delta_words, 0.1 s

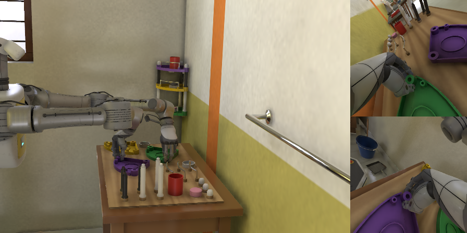R -232 632 1929, 4 100 -5, -56 7 82, 22, tips 15 30 134, 26 69 135, 6 67 134, -11 47 60. L -20 632 1940, -2 100 6, -32 -6 95, 22, tips 15 -31 134, 26 -70 135, 7 -68 134, -12 -47 60. Base. Camera 663, 1 22 98, 100 -3 0

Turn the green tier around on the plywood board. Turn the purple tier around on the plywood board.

R right 0 tipaway 0 open 1t500501500i500502500m500501500r500499500 L right 0 tipaway 0 open 2t500500500i500498500m499498500r500501500
